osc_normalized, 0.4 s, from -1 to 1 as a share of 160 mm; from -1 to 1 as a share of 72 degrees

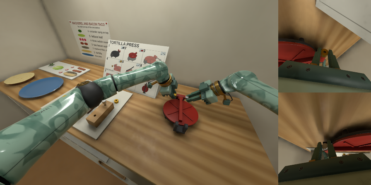R 640 -182 40, 22 62 -75, -97 13 -18, 18. L 650 -98 44, 27 -51 -82, 92 -13 38, 23. Base. Head 11 40. Camera 202 16 405, 76 15 -64, 19 -98 0

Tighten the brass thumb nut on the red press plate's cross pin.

[0.000, 0.003, 0.003, 0.037, 0.248, 0.000, 0.48, -0.010, 0.002, 0.004, -0.023, -0.145, 0.000, 0.39, 0.000, 0.000, 0.000, 0.000, 0.000]
